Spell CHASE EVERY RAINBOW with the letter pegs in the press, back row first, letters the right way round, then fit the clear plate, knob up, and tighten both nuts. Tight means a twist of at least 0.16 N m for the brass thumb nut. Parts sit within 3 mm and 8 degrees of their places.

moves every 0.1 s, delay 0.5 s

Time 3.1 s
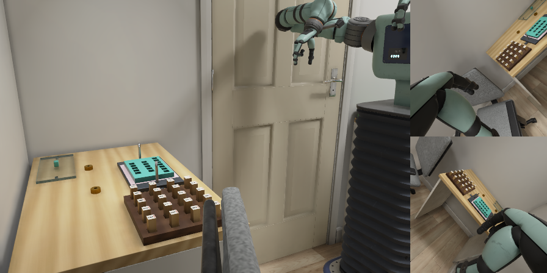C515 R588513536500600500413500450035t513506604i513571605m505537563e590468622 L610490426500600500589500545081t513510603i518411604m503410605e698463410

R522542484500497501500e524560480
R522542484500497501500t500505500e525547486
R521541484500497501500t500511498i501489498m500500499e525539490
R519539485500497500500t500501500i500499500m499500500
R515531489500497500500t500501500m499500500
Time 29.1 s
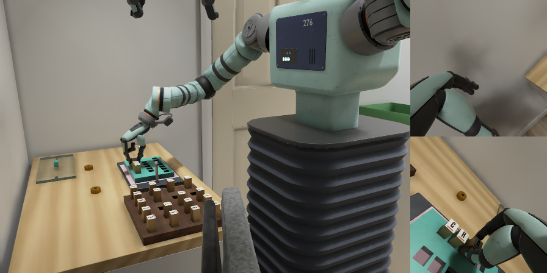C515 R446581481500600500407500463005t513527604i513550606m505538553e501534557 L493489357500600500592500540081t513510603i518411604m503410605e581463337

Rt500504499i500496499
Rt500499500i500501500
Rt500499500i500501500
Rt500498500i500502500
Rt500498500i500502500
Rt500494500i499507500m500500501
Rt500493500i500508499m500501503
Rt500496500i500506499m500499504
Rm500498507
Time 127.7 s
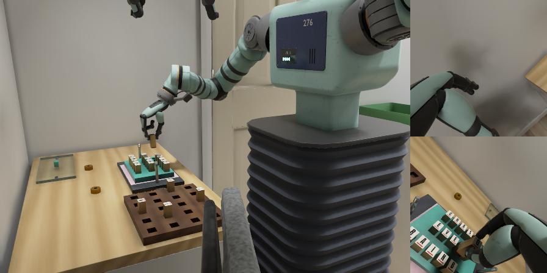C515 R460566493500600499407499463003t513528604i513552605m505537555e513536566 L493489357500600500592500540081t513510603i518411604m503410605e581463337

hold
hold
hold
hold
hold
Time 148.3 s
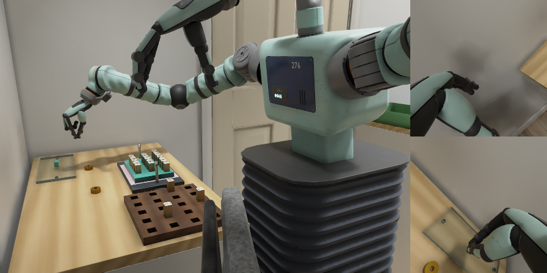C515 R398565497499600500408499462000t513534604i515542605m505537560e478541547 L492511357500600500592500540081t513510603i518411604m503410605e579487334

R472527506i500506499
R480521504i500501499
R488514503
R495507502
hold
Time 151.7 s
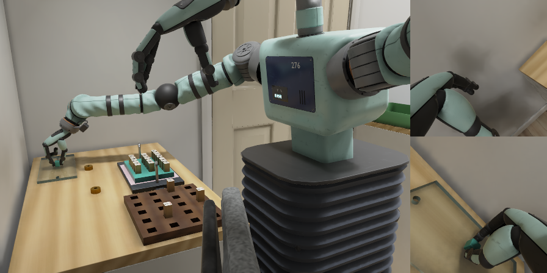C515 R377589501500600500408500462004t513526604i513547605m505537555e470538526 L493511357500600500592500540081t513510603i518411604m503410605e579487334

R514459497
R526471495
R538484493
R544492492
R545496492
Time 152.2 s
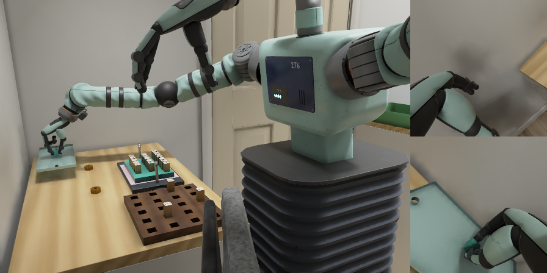C515 R377577501500600500408500462004t513526604i514548605m505538553e470536530 L492511357500600500592500540081t513510603i518411604m503410605e579487334

R545498491
R544498491
R541498491
R536498493
R528498495
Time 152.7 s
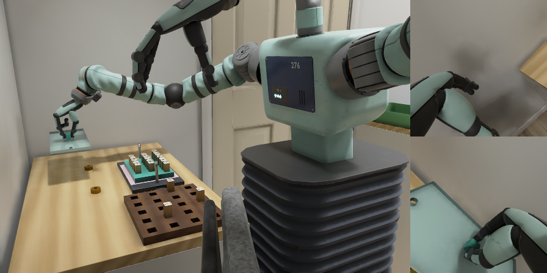C515 R393564498499600501408499462004t513526604i514548605m505538553e476540543 L493511357500600500592500540081t513510603i518411604m503410605e579487334

R520498496500499499500
R510499498
hold
R501498500
hold
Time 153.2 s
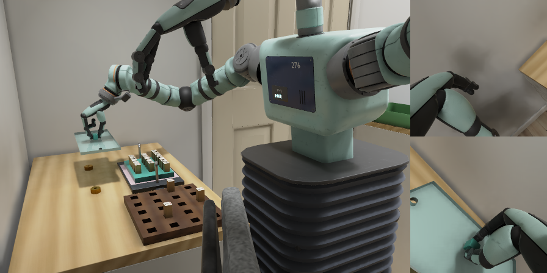C515 R416564493499600500408499462004t513526604i514548605m505538553e484544554 L493511357500600500592500540081t513510603i518411604m503410605e579487334

R502496500e499496501 L502497500
R502490500e498480506 L503491501e499495501
R502481500499500500500e498463509 L503483501500500501500e500487502
R502476501e499456508 L503477501e501480503
R502476501e499459505 L503478501e500479503
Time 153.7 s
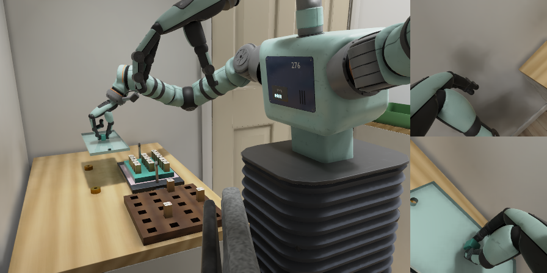C515 R420565492500600500408500461004t513526604i514548605m505538553e486544556 L492511357500600500592500540081t513510603i518411604m503410605e579487334

R501483501t502511497i501490497e499467502 L501484500e498483503
R500492500e499477501 L499493499500500499500e497491501
Re498489500 L498499499
hold
R500497500500500500500
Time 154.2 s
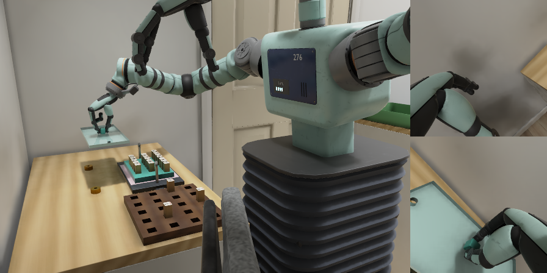C515 R421558492500600500408500461004t513526604i514548605m505538553e485530560 L493505357499600500592501540081t513510603i518411604m503410605e580481335

hold
hold
R509499499
R517501497
R527504495i502488495
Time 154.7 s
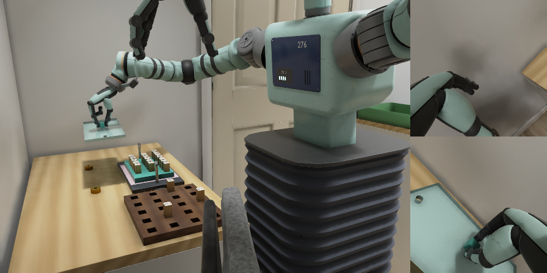C515 R421554492500600500408500461004t514527604i513548606m505538553e485520561 L492501357500600500592500540081t513510603i518411604m503410605e579477335

R537507493
R543508492
R546508491
R545509491
R542510492
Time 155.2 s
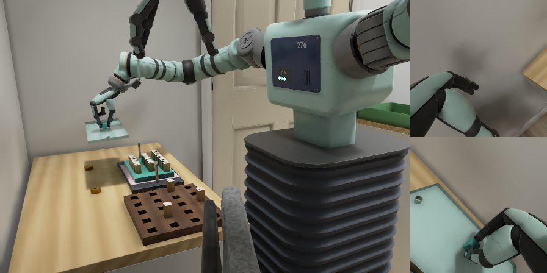C515 R424555491500600500408500461004t514527604i513548606m505538553e486520563 L493501357500600500592500540081t513510603i518411604m503410605e580477335

R532512494501499499500
R519512496
R509509499
hold
R502499500
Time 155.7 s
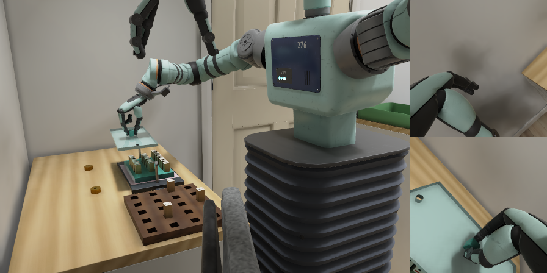C515 R446560487499600500408499461004t514526604i513548605m505538553e491522567 L493501357500600500592500540081t513510603i518411604m503410605e580477335

Rt500510496i502489496
hold
hold
hold
R499498500
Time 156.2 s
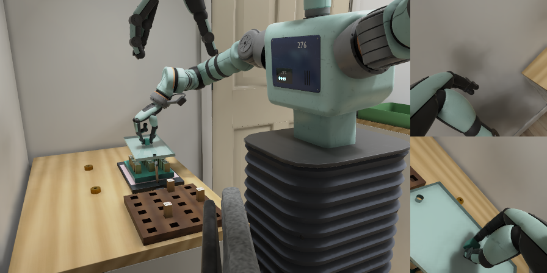C515 R456566485500600501408500460004t514526604i513548605m505538553e493526567 L492501357500600500592500540081t513510603i518411604m503410605e579477335

hold
hold
R501498501499500501500
R501501502498500503500
R500504502497500504500
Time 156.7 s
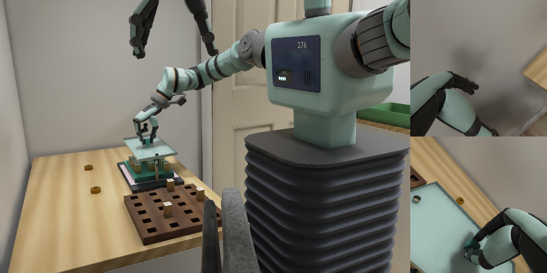C515 R456567485500600501408500460004t513526604i514548605m505538553e493526567 L493501357500600500592500540081t513510603i518411604m503410605e579477335

R500503501498499503500
R501502501
R501502500
R501503500
R501503500
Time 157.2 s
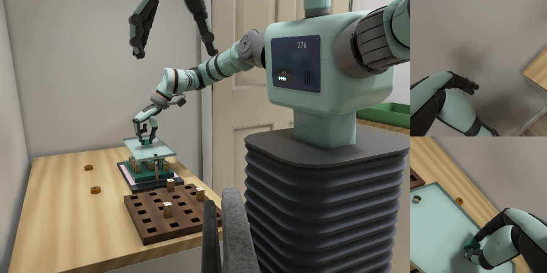C515 R455567485498600499408498460004t513526604i514548605m505538553e495527568 L492501357500600500592500540081t513510603i518411604m503410605e579477335

R501502500
hold
R501499501
hold
hold
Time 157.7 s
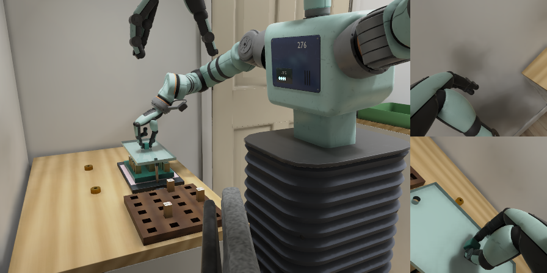C515 R455570485496600498409495460004t513526604i514548605m505538553e496529569 L492501357500600500592500540081t513510603i518411604m503410605e579477335

R502500499
R503502499499501501500
R502503500
R501504501500500500500
R501504501
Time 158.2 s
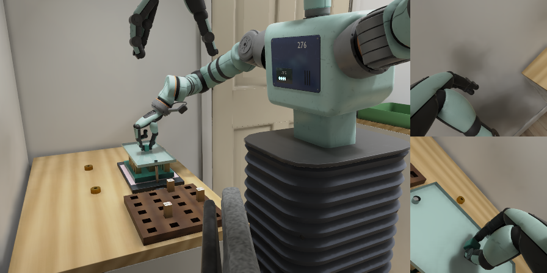C515 R455572485496600498409495460004t513526604i514548605m505538553e497529569 L493501357500600500592500540081t513510603i518411604m503410605e579477335

R502505501
hold
R501505501
hold
hold
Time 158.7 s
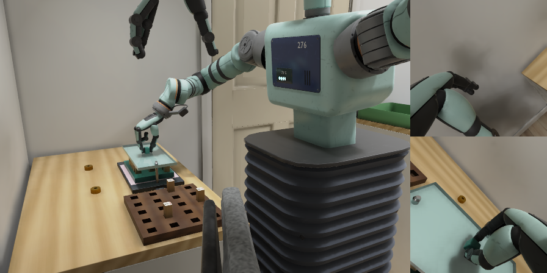C515 R455574485495600497408494460004t513526604i514548605m505538553e498531569 L493501357500600500592500540081t513510603i518411604m503410605e579477335

R501499501
R501494501
R501493501
hold
hold
R501497500
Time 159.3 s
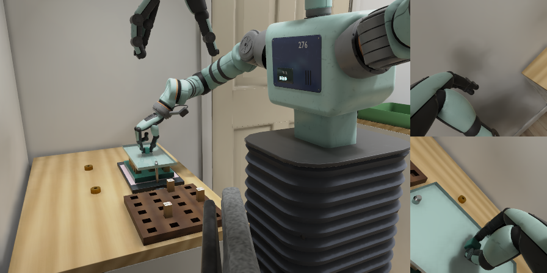C515 R456574485495600497408494460004t513527603i513548605m505538553e498531568 L493501357500600500592500540081t513510603i518411604m503410605e579477335

hold
R501499500500500501500
R501500500500501502500 L501499500
R501502500
R501503501
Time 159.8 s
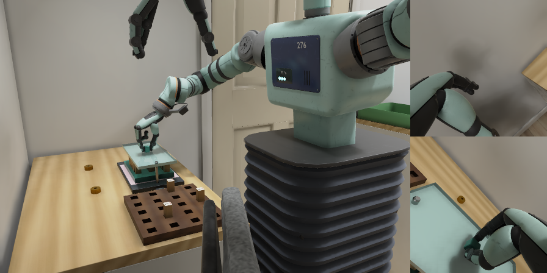C515 R456572485495600497408494460004t513526603i514548605m505538553e497530569 L493501357500600500592500540081t513510603i518411604m503410605e579477335

R501504501
R501503500
R501501500
hold
hold
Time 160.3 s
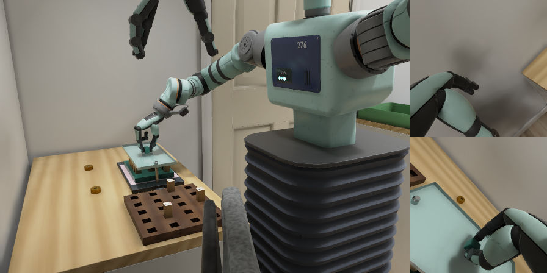C515 R455573485494600497408493461004t513526603i514548605m505538553e498531568 L492501357500600500592500540081t513510603i518411604m503410605e579477335

Rt500507499i501491497
Rt500502500i500497499
Rt500499500i500501500
Ri500501500
Rt500498500i500502500
Rt500498500i500502500
Rt500494500i500507500m500500501
Rt500486500i499514499m500501503
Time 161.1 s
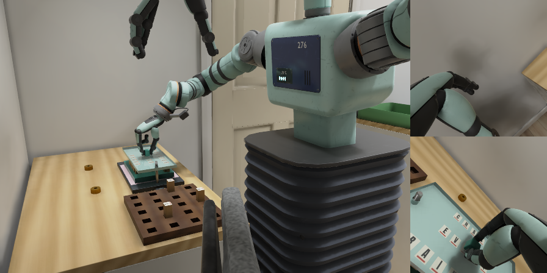C515 R455575485494600497408493461005t513526604i513549606m505538553e499532568 L493501357500600500592500540081t513510603i518411604m503410605e579477335

Rt500484500i499512500m500499506
Rt500485500m500497505
Rt500488500i500503500m500499506
Rm500500504
R501498500m500501503
R500491501t500498500m500500502
R497483501t500504501
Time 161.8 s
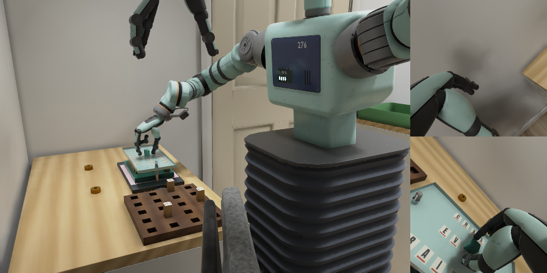C515 R455575485494600497408493461022t513515604i513561605m505538555e499532568 L493501357500600500592500540081t513510603i518411604m503410605e579477335

R489480503t500508501
R480482506t500510500
R480488506
R485494505
R492496502t500502500
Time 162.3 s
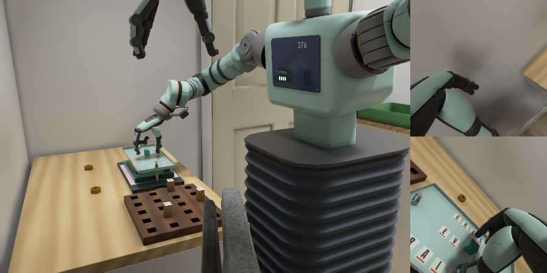C515 R455574485494600497408493461034t513504604i513564605m505537562e498532568 L493501357500600500592500540081t513510603i518411604m503410605e579477335

hold
hold
hold
hold
Rt500497501i500504501m500500504
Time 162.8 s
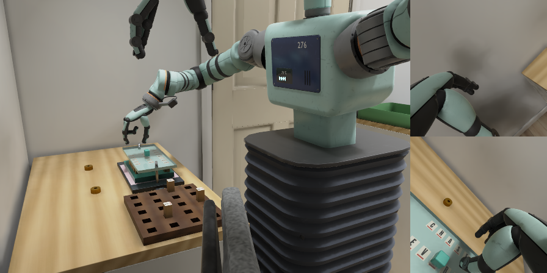C515 R446567487494600497408493461024t513514604i513564605m505536562e495526569 L493501357500600500592500540081t513510603i518411604m503410605e579477335

Rt500490501i502512501m499501517
Rt500481500i504519500m498519535
Rt500479498i505518499m498546538
Rt500483498i503513499m499546527
Ri502508498m500536510
Rm500519500
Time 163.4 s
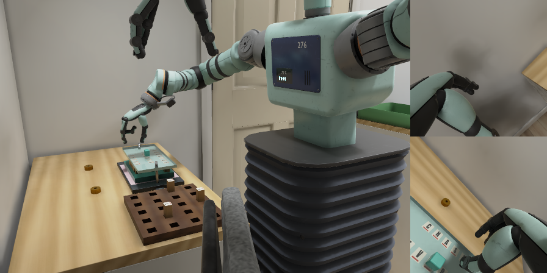C515 R446567487494600497408493461025t513513605i513566606m505536564e495526569 L493501357500600500592500540081t513510603i518411604m503410605e579477335

Rm500509499
hold
R500499501t500503501i500498500m500497500
R494499502500496500500t500508501i500493500m500490500
R488499503501492499500t500511501i500490500m500488500
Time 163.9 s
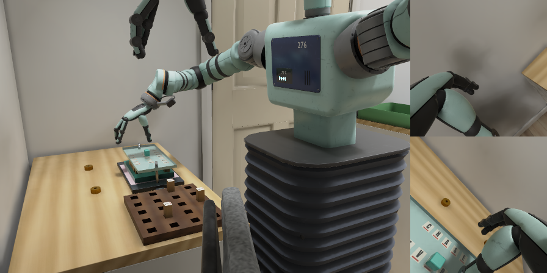C515 R446567487494600497408493461081t513490603i517587605m503583606e495526569 L493501357500600500592500540081t513510603i518411604m503410605e579477335

R481500505501488498500t500512500m500488500
R476501507501485498500t500512500i500492499m500488500
R474502508501483499500t500512500i500490500m500488500
R474502507502482499500t500504500i500497500m500496500
R475505507502482499500t500506500i500498500m500499500
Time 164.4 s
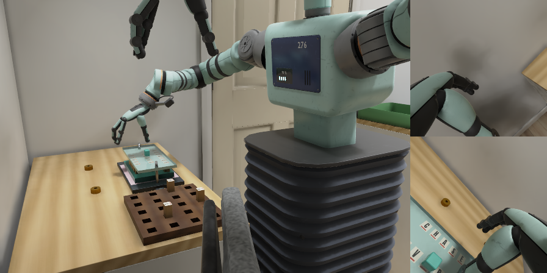C515 R444567488494600497410493457075t513494604i518581606m503583605e495525569 L493501357500600500592500540081t513510603i518411604m503410605e579477335

R474507507501484499500t500501500i500499500m500498500
R470513508501489499500t500504500i500495500m500495500
R466519509501494500500t500504500
R465525509500497501500t500501500i500499500m500499500
R467528509t500506500i500497500m500499500
